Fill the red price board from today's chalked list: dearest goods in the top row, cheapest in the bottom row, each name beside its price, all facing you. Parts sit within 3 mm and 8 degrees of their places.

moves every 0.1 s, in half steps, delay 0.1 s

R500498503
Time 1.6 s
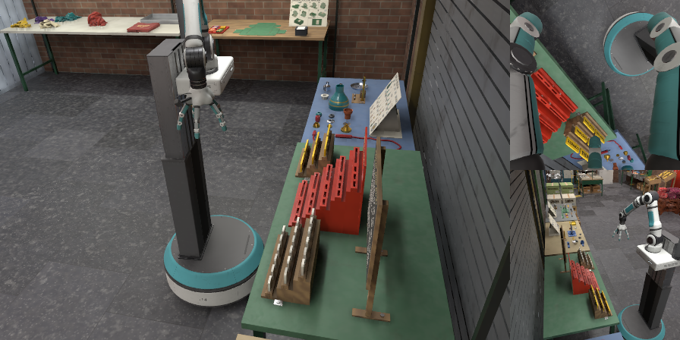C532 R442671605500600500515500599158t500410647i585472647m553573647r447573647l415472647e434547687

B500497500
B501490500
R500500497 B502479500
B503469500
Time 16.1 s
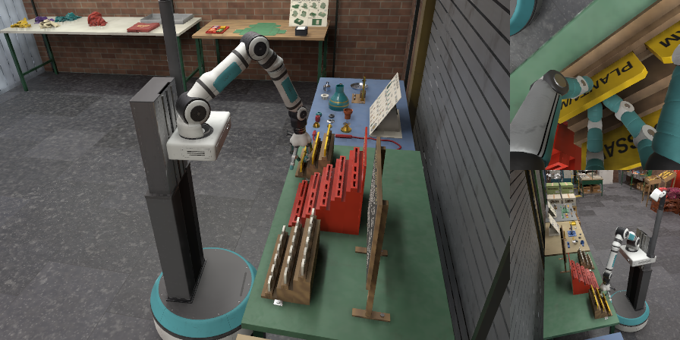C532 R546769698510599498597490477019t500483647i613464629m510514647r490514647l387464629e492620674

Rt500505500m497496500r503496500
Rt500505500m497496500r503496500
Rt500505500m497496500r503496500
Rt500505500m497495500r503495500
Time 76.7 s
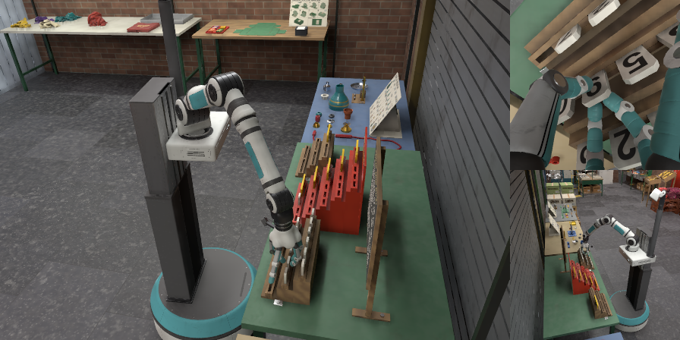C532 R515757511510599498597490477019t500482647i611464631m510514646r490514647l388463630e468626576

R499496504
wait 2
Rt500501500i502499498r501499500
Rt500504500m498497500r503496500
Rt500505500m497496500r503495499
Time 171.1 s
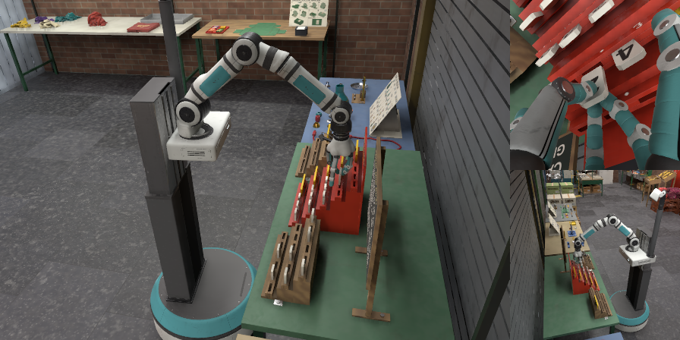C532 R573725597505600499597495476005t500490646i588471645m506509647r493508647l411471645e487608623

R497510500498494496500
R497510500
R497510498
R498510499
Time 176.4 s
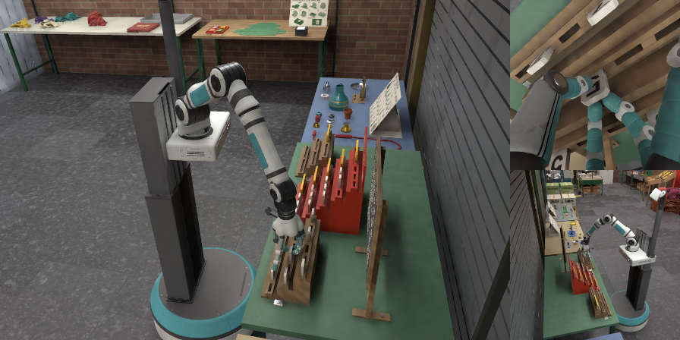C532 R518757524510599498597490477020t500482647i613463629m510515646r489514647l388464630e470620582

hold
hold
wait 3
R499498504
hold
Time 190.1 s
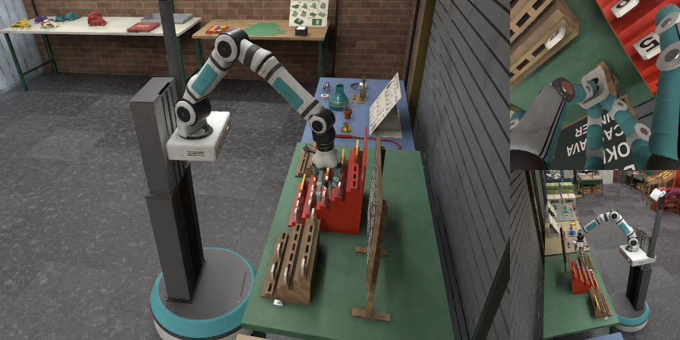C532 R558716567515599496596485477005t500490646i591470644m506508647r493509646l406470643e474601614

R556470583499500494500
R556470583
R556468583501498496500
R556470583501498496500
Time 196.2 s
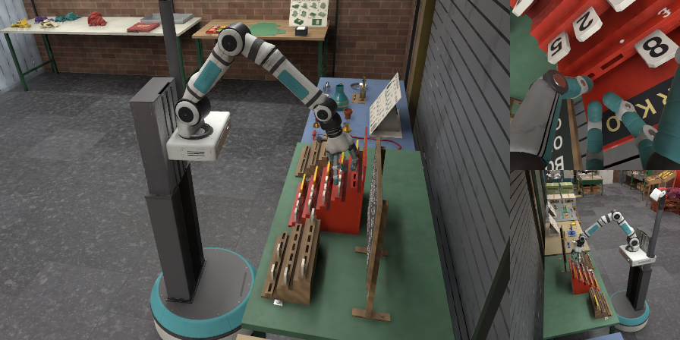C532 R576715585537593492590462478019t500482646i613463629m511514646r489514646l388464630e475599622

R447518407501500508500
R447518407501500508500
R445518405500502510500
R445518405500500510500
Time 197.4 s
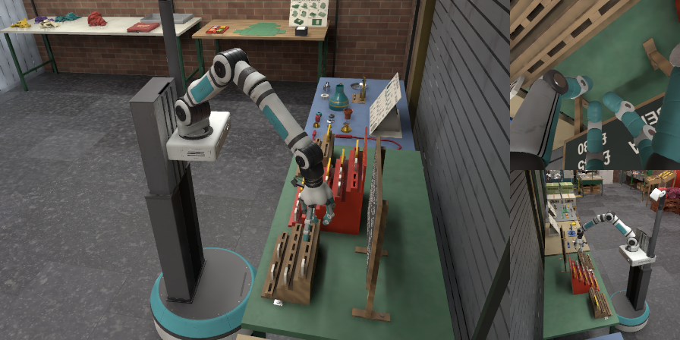C532 R543728524518598497596482477019t500482646i613464629m511514646r489514646l388464630e473613591

R447518409500500507500
R449520411500500507500
R451522415501500506500
R461530434499500504500
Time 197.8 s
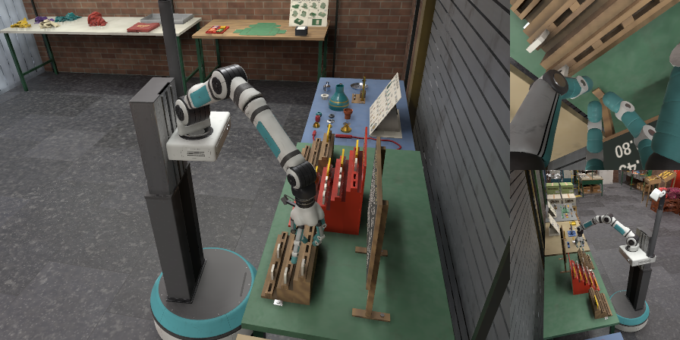C532 R532732505512599498596487477019t500482646i613464629m511514646r489514646l388464630e471624580

R475536459
R487534483
R495526496
R499522502
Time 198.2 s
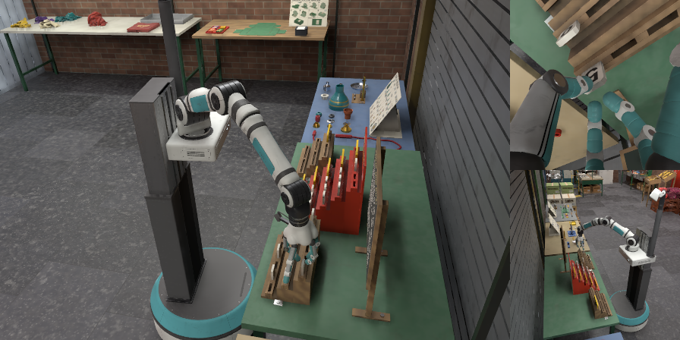C532 R526740494510599498597490477019t500482646i613464629m511514646r489514646l388464630e470633573

R498522503
R498514503
hold
hold
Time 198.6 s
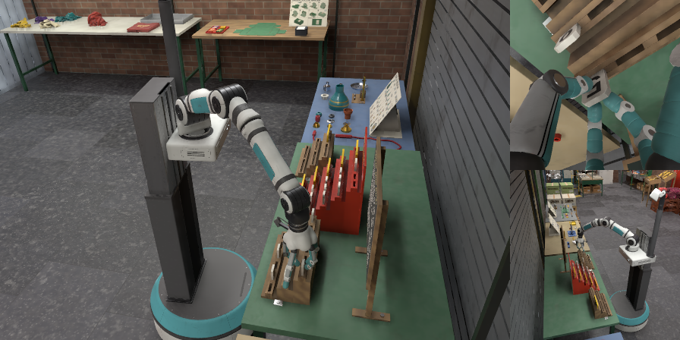C532 R526745494510599498597489477019t500482646i613464629m511514646r489514646l388464630e471635572

hold
hold
R500496503
R501496506
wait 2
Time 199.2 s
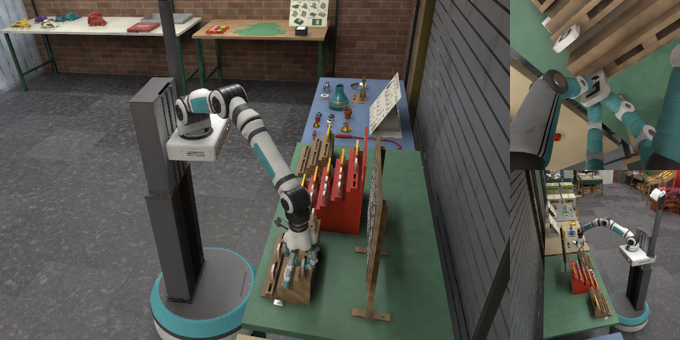C532 R526745494510599497597489477019t500482646i613464629m511514646r489514646l388464630e471635573

hold
Rt500503500m499498500r501499500
Rt500505500m497497500r503497500
Rm497497500
Rt500505500m497496500r503496500
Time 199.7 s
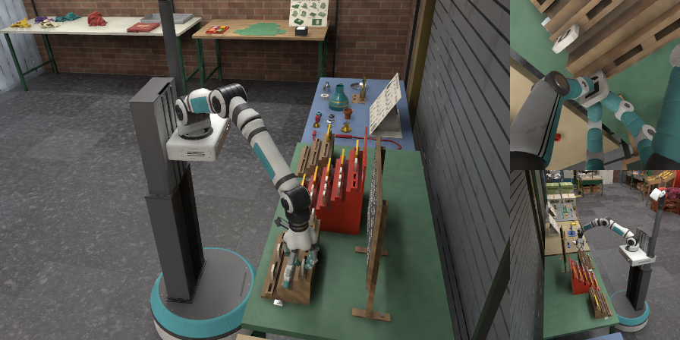C532 R526745494510599497597489477016t500485647i613464629m510513646r490513646l388464630e471635573

Rt500505500m497496500r503496500
Rt500505500m497496500r503496500
Rt500502499m499498499r501499499
Rt500507496i498500502m496495496r503495496l502500502
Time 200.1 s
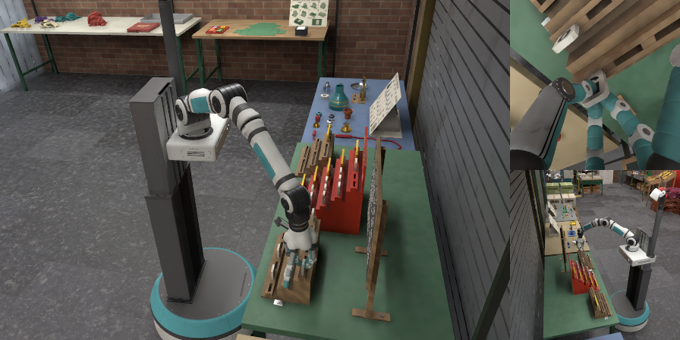C532 R526744494510599497597489477008t500489648i613464629m507510648r493510647l388464630e471635573

Rt500512492i495501504m493491493r506491493l506502505
Rt500514491i494502505m492489492r508489493
R499492502i494502505r507490493l506502505
R498482503i494502505r507490493l506502505
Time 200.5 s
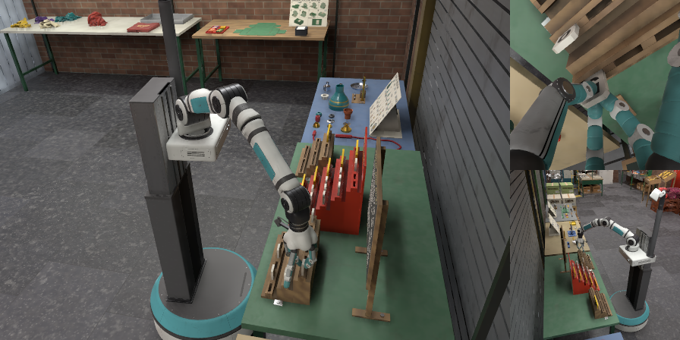C532 R526745494510599497597489477006t500490646i609465633m506509647r493510646l392465634e471635573

R499468504t500513492i494502505l506502505
R501460506i494502504l506502504
R507456518i494502504l506502504
R522456544i494502504l505502503
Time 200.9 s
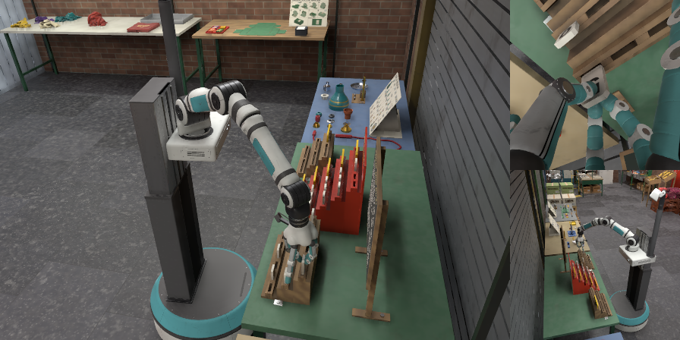C532 R526739495510599497597489477006t500490646i602467638m506509646r493509646l399467639e470632574

R538458567i493502504l506502503
R546464586500500497500
R550470594l505501503
R552470595500500497500i496501502l505501502
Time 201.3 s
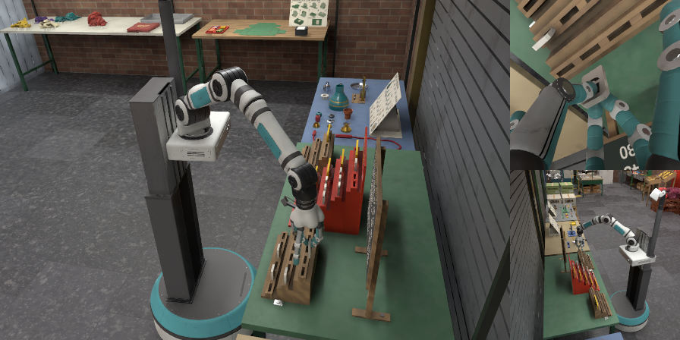C532 R533731507511599497597488477006t500490646i594469643m506509646r493509646l406470643e472622582

R551470592500500497500
R550470594501500496500
R552470595501500496500i498501501
R552470595501500496500
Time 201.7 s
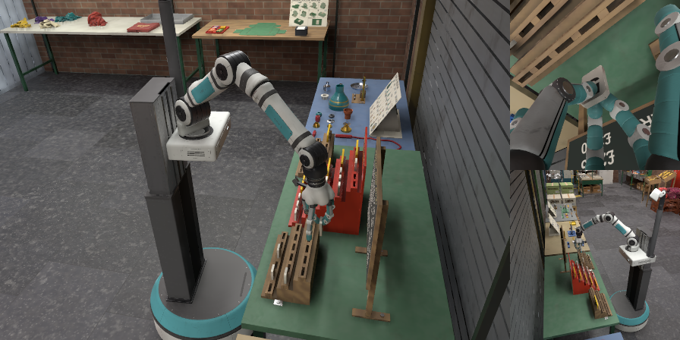C532 R545725527513599496596486477006t500490646i591470644m506509646r493509646l411471645e474613593

R553470593
R551472592500500497500
R551470592499498494500
R550470594
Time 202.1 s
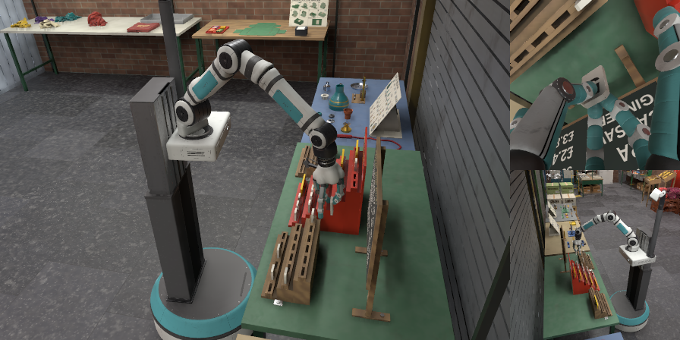C532 R557720547516599496596484477006t500490646i590471645m506509646r493509646l411471645e476607604

R550470594501500496500
R553472593
R551472592500500497500
R551470592500500497500
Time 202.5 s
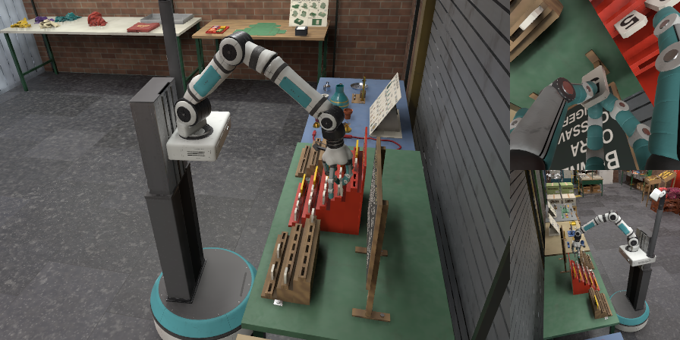C532 R568714567518598495595481477006t500490646i590471645m506509646r493509646l411471645e478603613

R550472591501500496500
R549476585
R540486574
R528504553
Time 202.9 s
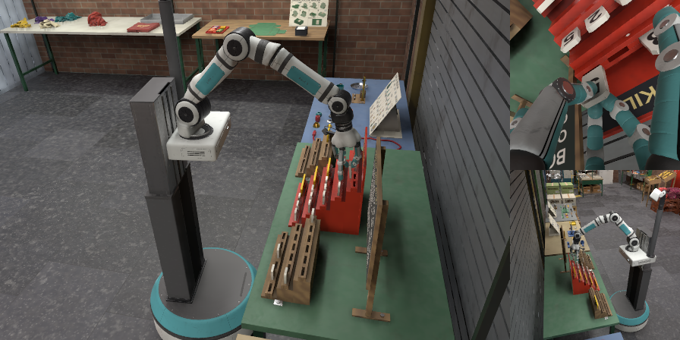C532 R580708587520598495595479477006t500490646i590471645m506509646r493509646l411471645e480602622

R516518529500500497500
R505522511
R499518502
hold
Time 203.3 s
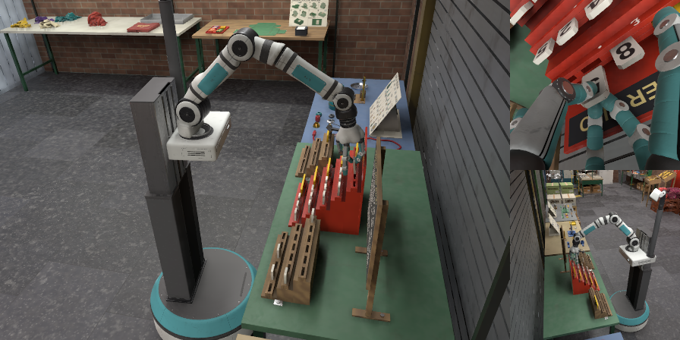C532 R584711595521598494595478477006t500490646i590471645m506509646r493509646l411471645e483604624

hold
R497498498
hold
hold
hold
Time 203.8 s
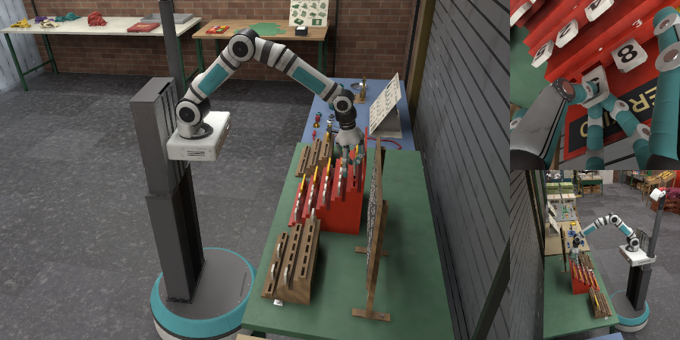C532 R584712594521598495595478477006t500490646i590471645m506509646r493509646l411471645e484604624

R497498498
hold
R497498498
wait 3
R497502500
R497508500498498499500
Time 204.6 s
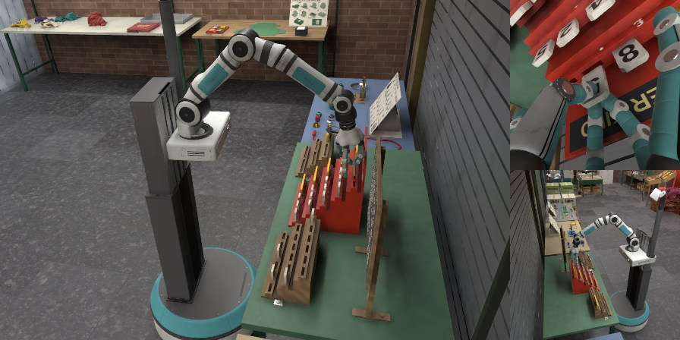C532 R584712594521598495595478477006t500490646i590471645m506509646r493509646l411471645e484604624

R496510499
R497510498
R498510499501500498500
R498510499i499500500m493489493
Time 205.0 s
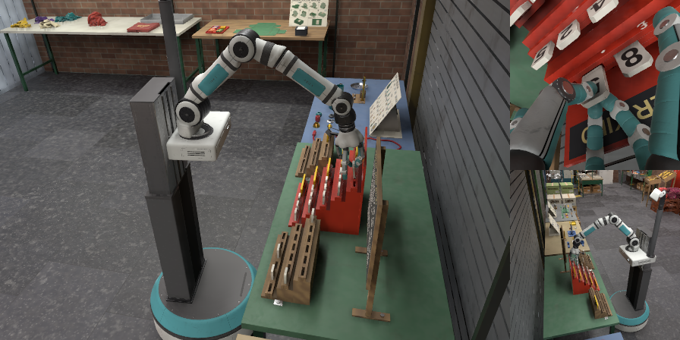C532 R584715594522597494595477478006t500490646i590471645m506509646r493509646l411471645e484605624

R498508499
R498508499499500492500
R500510500496500485500
R500508500494500481500
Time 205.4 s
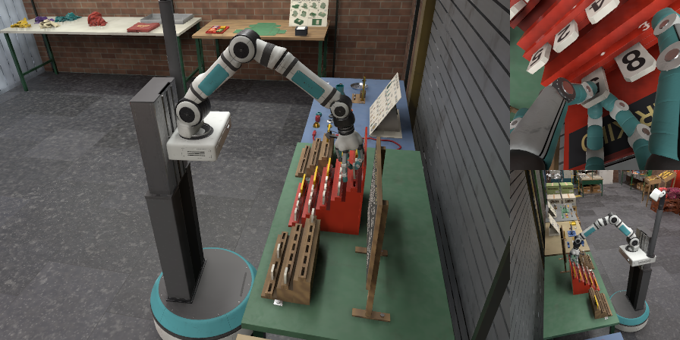C532 R584718594526596494594473478005t500490646i589471645m506509646r493509646l411471645e484605623

R500508500495500479500
R501510498495500479500
R500508497496500485500m493488491r507490493
R501502498499500492500
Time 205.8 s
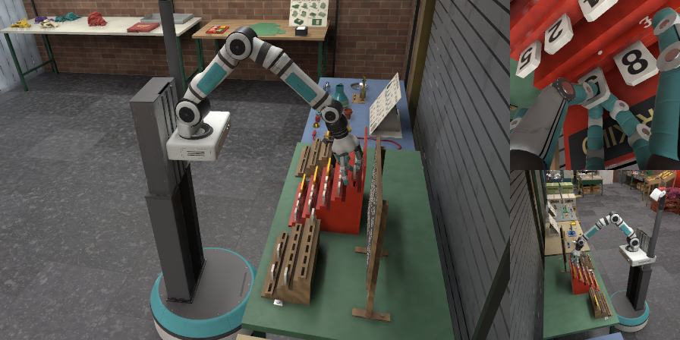C532 R585720594539592490589460479006t500491646i589471645m506510647r493510647l411471645e482603624

hold
hold
R498498499
Rt500506496m496492495r504493496
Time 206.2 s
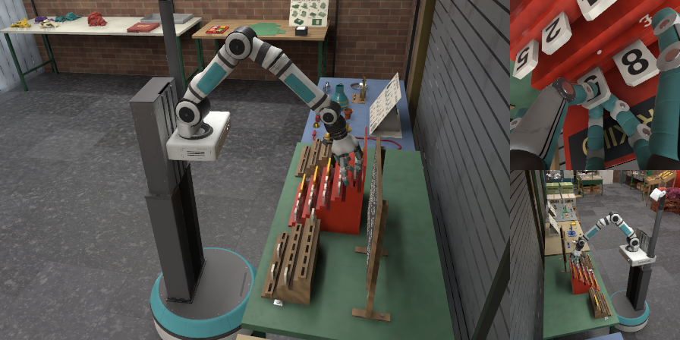C532 R585720594541591490588458479006t500491646i589471645m507511647r494511647l411471645e481602624

Rt500501500m500499500r500499500
Rt500499500m500501500r500501500
Rr500501500
Rt500499500m501500499r500500499
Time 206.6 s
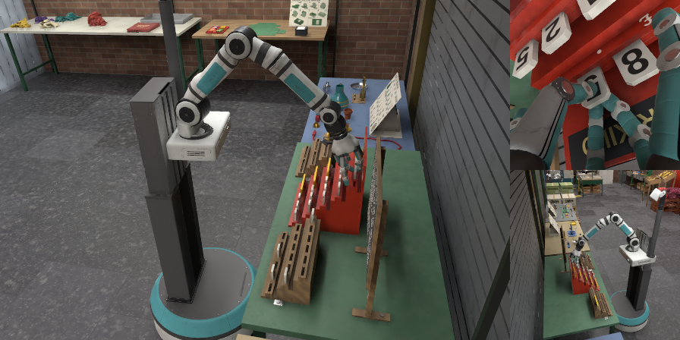C532 R585720594541591490588458479010t500490646i589471645m507513648r493513648l411471645e481602624

Rt500499500m501500499r499500499
Rt500494500i502500499m503503499r497503499l498500499
Rt500493500i512496494m503503499r496503499l489497494
Rt500493500i513496492m503502499l487496492
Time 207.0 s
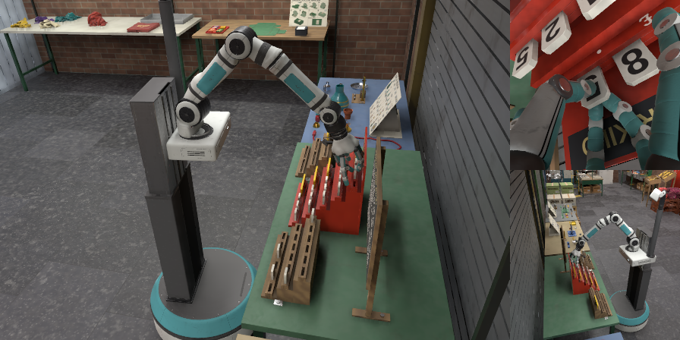C532 R585720594541591490588458479015t500487646i590471645m509514647r491514647l410471644e481602624

Rt500497501i513496492m501500500r499500500l483495490
R497492500i512496491l487496491
R498478499i510497492l490497492
R495466496i508497493
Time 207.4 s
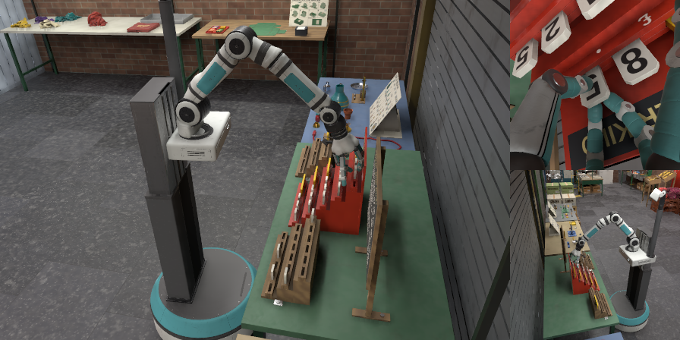C532 R585719594541591490588458479020t500482647i606465635m511515646r489515646l391465633e481602624

R490458490
R477468473499500502500l496498497
R457492446500500503500
R442516423501500506500l496499496
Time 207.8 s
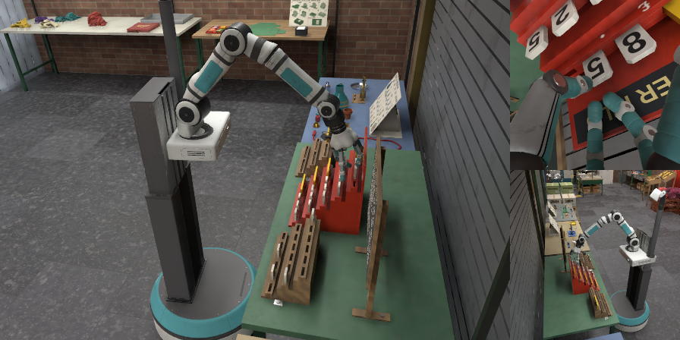C532 R582712590540591490589458480020t500482647i612463629m510515646r490515646l391464633e477599624

R435528415502500507500l497499497
R434530414502500507500
R432532413501500508500
R432532413501500508500
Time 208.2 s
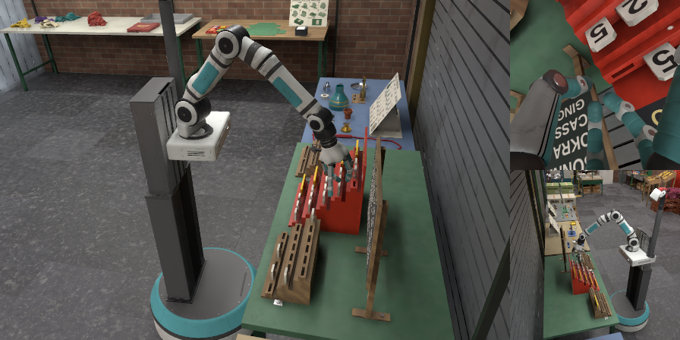C532 R569718572536593492590463479020t500482647i612463629m510515646r490515646l388463629e474599617

R434530414503502510500
R434530414502502511500
R434532414502500511500
R434532414502500511500
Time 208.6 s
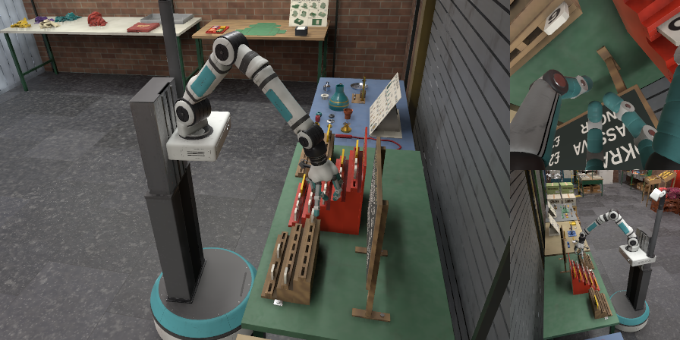C532 R555726553529595493593470478020t500482647i612463629m510515646r490515646l387463629e473602608

R434530414501500508500
R433530416501500508500
R433530416502502511500
R434532414502502511500
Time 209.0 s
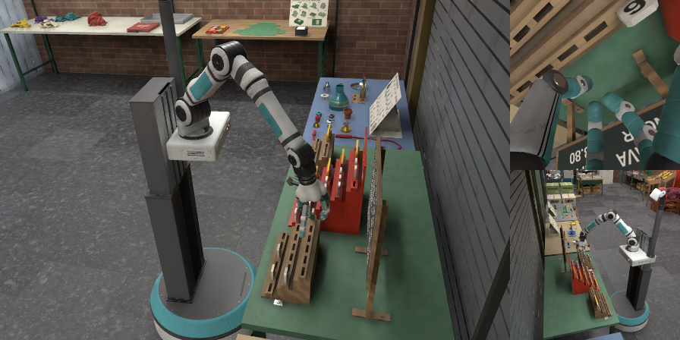C532 R540733535523597495595477478020t500482647i612463629m510515646r490515646l387463629e471607597

R434532414500500510500
R433532416501500508500
R434530417501500508500
R434530417501500508500
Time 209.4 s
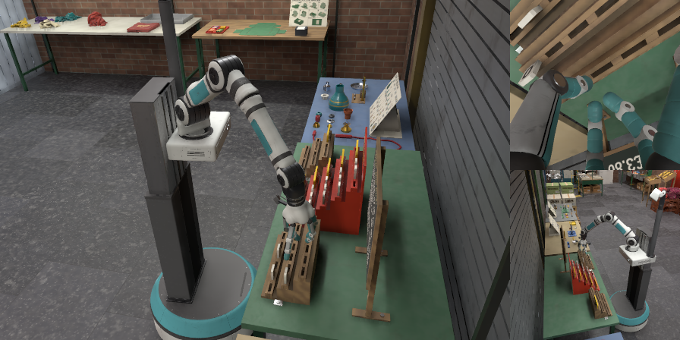C532 R526740516516599497596484477020t500482647i612463629m510515646r490515646l387463629e469615586

R438532419500502507500
R444536431499502504500
R459540450499500504500
R476540472
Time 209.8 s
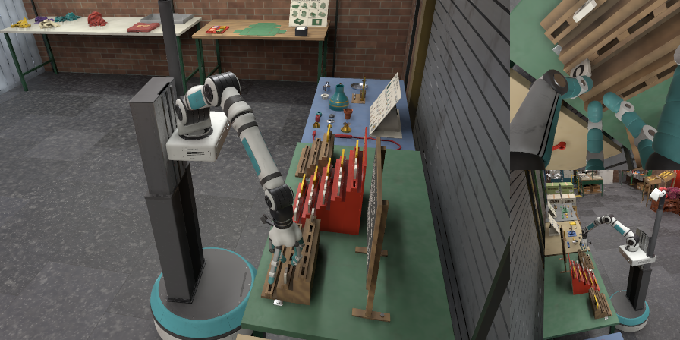C532 R514748500511599498597489477020t500482647i612463629m510515646r490515646l387463629e466626575

R490534490
R497526500
R498522503
R499516502
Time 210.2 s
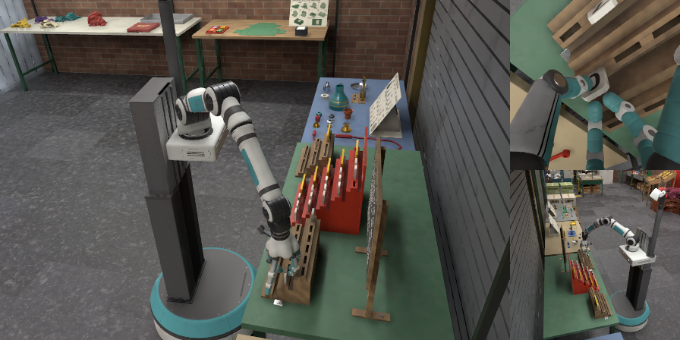C532 R512755497510599498597490477020t500482647i612463629m510515646r490515646l387463629e466632571

R499508502
hold
hold
hold
hold
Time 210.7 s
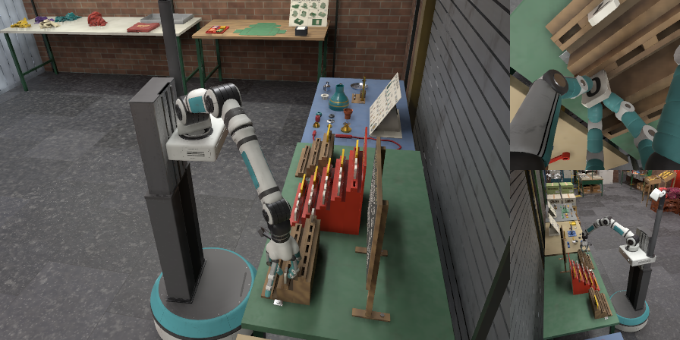C532 R512757497510599498597490477020t500482647i612463629m510515646r490515646l387463629e466634571

hold
R499496504
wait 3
Rt500503500m498498500r501498500
Rt500505500m497496500r503496500
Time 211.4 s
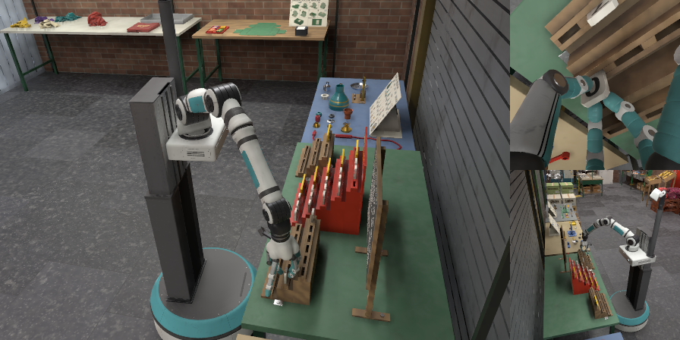C532 R512757498510599498597490477020t500482647i612463629m510515646r490515646l387463629e466633571

Rt500505500
Rt500505500m497496500r503496500
Rt500505500m497496500r503496500
Rt500506500m497496500r503496500
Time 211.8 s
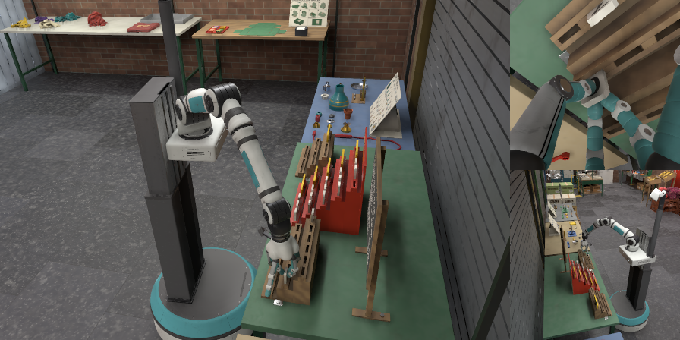C532 R512757498510599498597490477010t500488647i612463629m507511647r492511647l387463629e466633571

Rt500502499m499498499r501498499
Rt500507495i498501502m496494495r504494495l503501503
Rt500512491i495502504m493490492r507490492l506502505
Rt500515490i494502505m492489492r508490492
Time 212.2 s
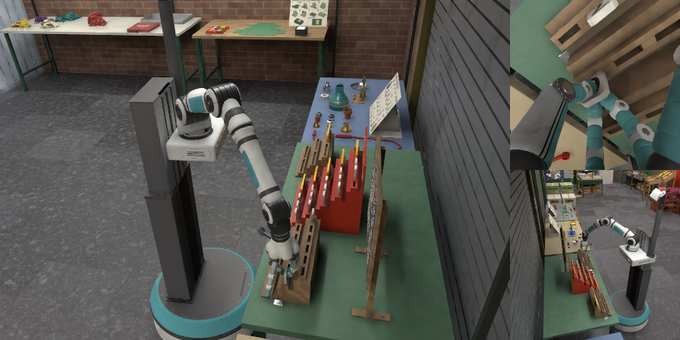C532 R512757498510599498597490477007t500489647i611464630m507509647r493509647l388464630e466633571

R499490502t500514491i494502505m493490493l506502505
R499480502i494502505l506502505
R499468504i494502504l506502505
R499458504i494502504l506502504
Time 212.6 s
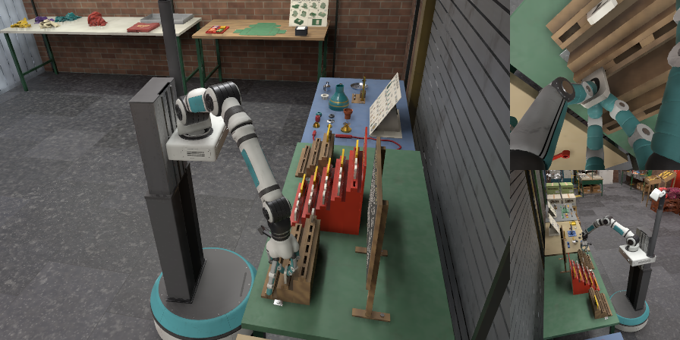C532 R512755498510599498597490477005t500490646i604466636m506509646r494509646l396466637e466632571

R505446511i494502504l506502504
R515434523i494502504l506502504
R530428540500500497500i494502504l507502504
R545434560i493502504
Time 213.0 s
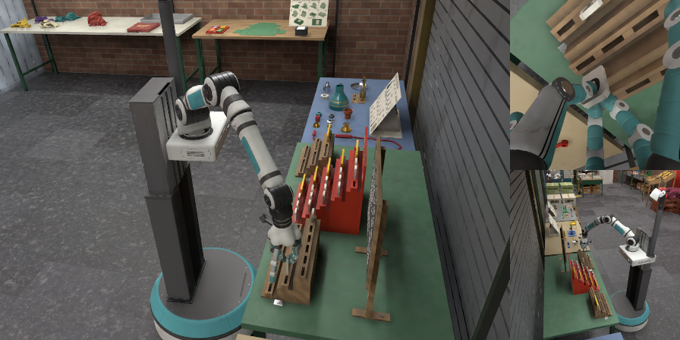C532 R515743501511599497597489477005t500490646i597468641m506509646r494509646l403468641e465625575

R557446574500500497500t500513492i493502503
R564456582500500497500i495502503l503501501
R564462582500500497500
R564464582501500496500l503501501
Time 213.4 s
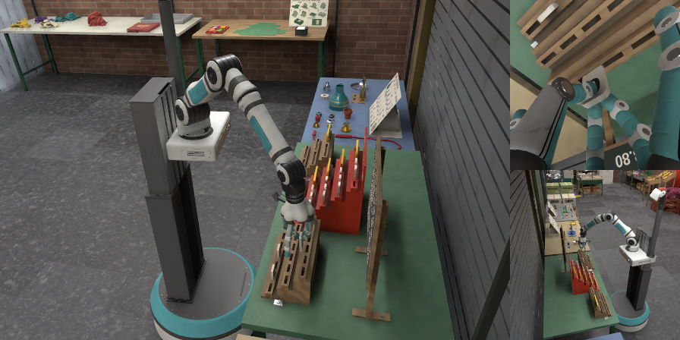C532 R527732516513599496596487477005t500490646i590471645m506509646r494509646l408470644e468615585

R565464585501498496500
R565466585501498496500
R566464583501500496500
R566464583499500494500
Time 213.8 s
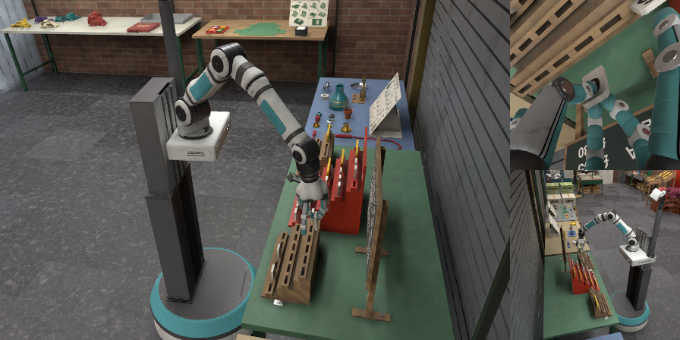C532 R542725534515599496596484477005t500490646i589471645m506509646r494509646l410471645e471608596

R564464582
R564464582500500497500
R564464582501500496500
R564466582501500496500
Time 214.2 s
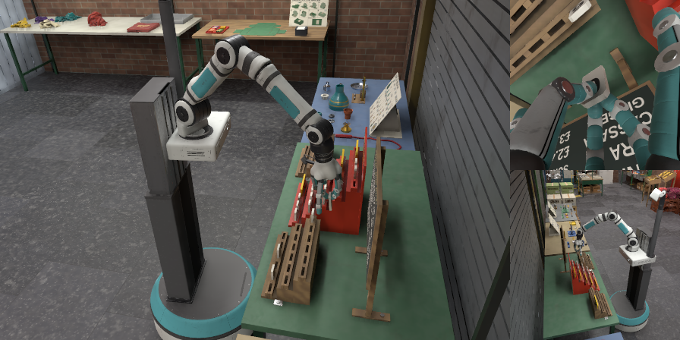C532 R556718551518598495596482477005t500490646i589471645m506509646r494509646l410471645e474604605

R564466582501500496500
R566464583
R562466581500498497500
R559470575498498496500
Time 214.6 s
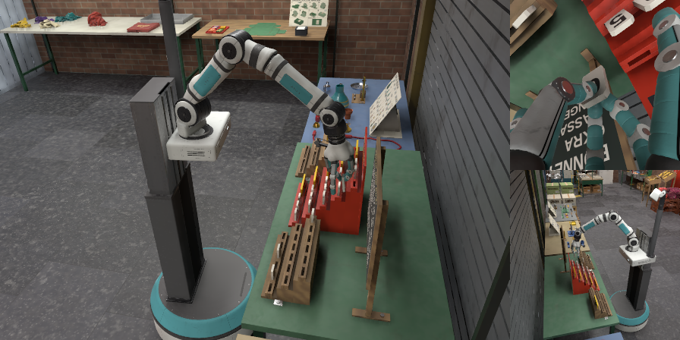C532 R571711569520598495595480477005t500490646i589471645m506509646r494509646l410471645e477603614

R550482564
R534502545501500498500
R519518524501500498500
R507522508
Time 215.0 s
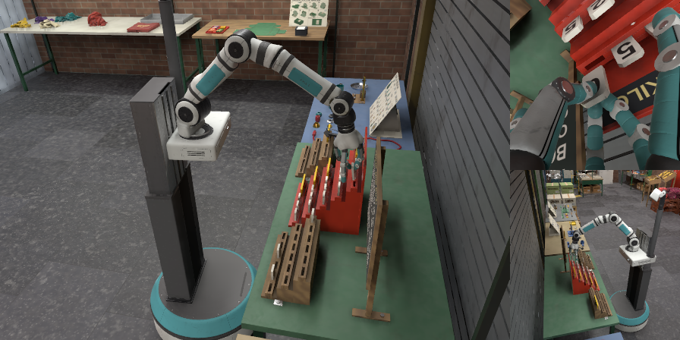C532 R580709581521598495595478478005t500490646i589471645m506509646r494509646l410471645e481604619

R499516502
hold
hold
R498498499
hold
